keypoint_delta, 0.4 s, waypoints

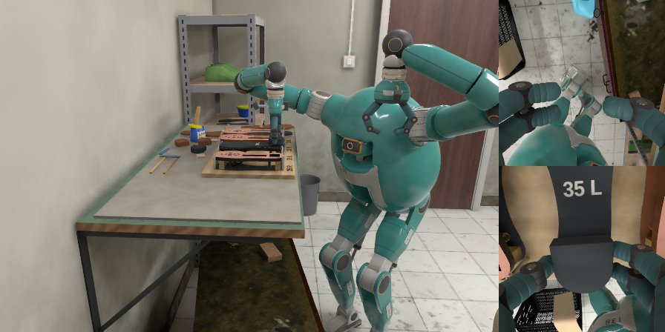R 90 366 1374, 0 100 0, 11 0 99, 48, tips 0 -32 145, 12 33 146, -12 33 146. L 372 267 1028, 0 100 0, -98 0 21, 35, tips 0 27 130, 12 -26 131, -12 -26 131. Base. Camera 466, 0 33 95, 100 1 0

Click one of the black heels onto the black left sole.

R500509500501501515498501485t500532488i500473492m500474493 L500500500t500500500i500501500m500501500 B500500500
